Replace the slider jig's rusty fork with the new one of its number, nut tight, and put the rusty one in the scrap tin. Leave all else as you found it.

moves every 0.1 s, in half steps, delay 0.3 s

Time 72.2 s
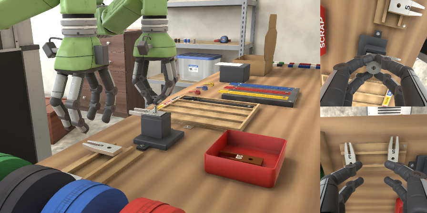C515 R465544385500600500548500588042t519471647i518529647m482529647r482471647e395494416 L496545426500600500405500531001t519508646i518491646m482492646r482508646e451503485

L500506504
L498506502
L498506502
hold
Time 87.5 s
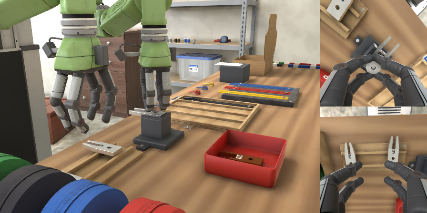C515 R465544385500600500548500588042t519471647i518529647m482529647r482471647e395494416 L496550426500600500500500600000t519507645i518492645m482494645r482506645e451502487

L498498502502618500500i500509496m500507497r500493497
L498498502502618500500t500497499i500507498m500504499r500495499
L498500502500616500500t500499499i500505498m500502499r500497499
L498500504500616500500t499500500i500504499m500501500r500498500
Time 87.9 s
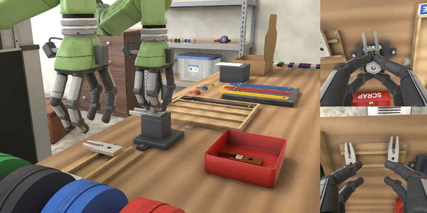C515 R465544385500600500548500588042t519471647i518529647m482529647r482471647e395494416 L496550426500600500574500567000t519506645i518492645m482495645r482506645e451501487

L498500504500616500500t499500500i500503499r500499500
L498500504500618500500t499500500i500502499m500500501
L500500504500618500500i500502500r500499500
L500500504500616498500i500501500m500499500r500500499
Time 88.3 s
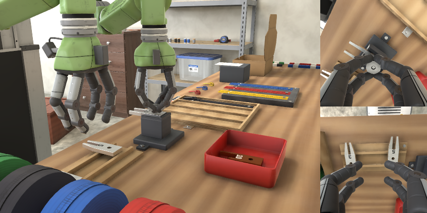C515 R465544385500600500548500588042t519471647i518529647m482529647r482471647e395494416 L496550426500600500600500491000t519507646i518492646m482494645r482507646e450499487

L500500504500616498500t499500500r500501500
L500500504502618500500
L500500502502618500500
L500500502500618500500
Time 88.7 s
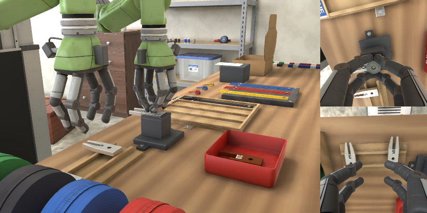C515 R465544385500600500548500588042t519471647i518529647m482529647r482471647e395494416 L496550426501600500560499420000t519508646i518491646m482494646r482508646e450498488

L500500502500616500500m500499500
L500500502500616500500
L500500502500616500500
L500500502500618500500
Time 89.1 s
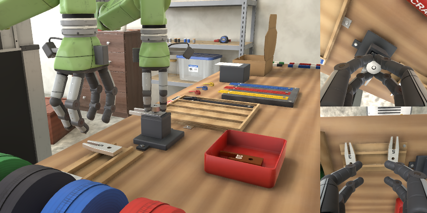C515 R465544385500600500548500588042t519471647i518529647m482529647r482471647e396494416 L496550426500600500490500400000t519508646i518492646m482493645r482508646e450496487

L498500502500618500500t500501500i500499500m500498501
L498500502500616500500t500505500i500496500m500495501r500504500
L498500502500592500500t500508500i500492500m500491501r500508500
L498500502500548500500t500509501i500491501m500490501r500509501
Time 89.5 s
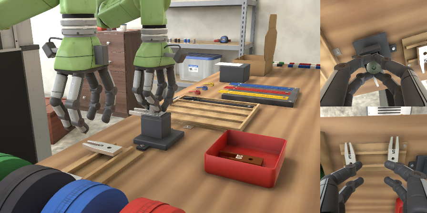C515 R465544385500600500548500588042t519471647i518529647m482529647r482471647e396494416 L496550426500600500420500440000t519508646i518492646m482493645r482509646e450494488

Lt500508501i500492501m500491501r500507501
Lt500504500i500496500m500495500
Lt500501500m500498500
L500500502500472500500
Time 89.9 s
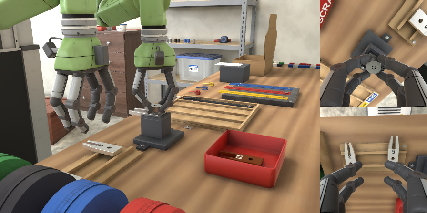C515 R465544385500600500548500588042t519471647i518529647m482529647r482471647e396494416 L496550426500600500401500489018t519517647i518483647m482483647r482517647e450492488

L500500502500426500500
L500498500498390498500m500501500
L498498500498376498500
L498498500500374500500
